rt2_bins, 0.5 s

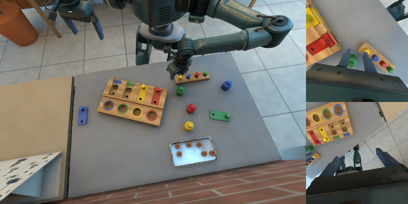R 363 -204 315, 0 0 -100, 0 -100 0, 110. L 322 179 97, -6 -9 -99, -78 62 -1, 38. Base. Camera 750 197 728, -37 -13 -92, -28 96 -3

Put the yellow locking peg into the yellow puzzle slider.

0 128 128 128 128 128 128 0 104 148 115 122 132 115 168 128 128 128
